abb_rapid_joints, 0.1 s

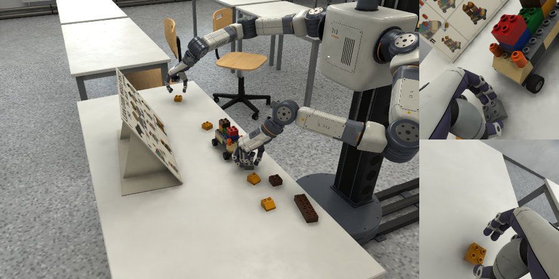R joints 69 60 -75 84 48 -66 63, 642 -450 817, 0 0 -100, 85 -53 0, 48, tips 15 15 124, 24 78 125, 6 78 125, -10 40 66, -22 39 60. L joints 52 42 -59 100 47 -64 29, 595 152 782, 0 0 -100, -92 40 0, 33, tips 16 -22 124, 24 -69 125, 6 -71 125, -10 -40 67, -21 -39 60. Torso joints 601. Base. Camera 1066 959 1455, -32 -78 -53, -92 39 -2
T_ROB_R: MoveAbsJ [69.3,60.5,-75.3,84.0,47.8,-66.0,63.0], vmax, fine, tool0;
T_ROB_R: g_MoveTo 47.8;
T_ROB_R: Set_thumb [14.8,15.3,124.4];
T_ROB_R: Set_index [23.7,78.3,125.3];
T_ROB_R: Set_middle [5.9,78.0,125.1];
T_ROB_R: Set_ring [-9.7,40.1,66.1];
T_ROB_R: Set_little [-21.5,39.2,59.7];
T_ROB_L: MoveAbsJ [51.8,41.8,-59.5,100.4,46.6,-64.0,28.6], vmax, fine, tool0;
T_ROB_L: g_MoveTo 32.7;
T_ROB_L: Set_thumb [15.6,-22.4,124.1];
T_ROB_L: Set_index [24.1,-69.3,125.4];
T_ROB_L: Set_middle [6.0,-70.9,125.0];
T_ROB_L: Set_ring [-9.6,-40.3,66.6];
T_ROB_L: Set_little [-20.9,-38.7,59.9];
Set_torso [600.5];
Set_base [0.0,0.0,0.0];

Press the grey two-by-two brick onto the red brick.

T_ROB_R: g_MoveTo 47.5;
T_ROB_R: Set_thumb [15.0,16.0,124.4];
T_ROB_R: Set_index [23.6,78.5,125.3];
T_ROB_R: Set_middle [5.9,78.1,125.2];
T_ROB_R: Set_ring [-9.7,40.0,66.5];
T_ROB_R: Set_little [-21.4,39.2,59.7];
T_ROB_L: g_MoveTo 26.0;
T_ROB_L: Set_thumb [14.6,-25.4,124.1];
T_ROB_L: Set_index [24.1,-64.3,125.5];
T_ROB_L: Set_middle [6.0,-66.9,125.0];
T_ROB_L: Set_little [-20.7,-38.6,59.9];
Set_base [-0.2,0.0,0.0];
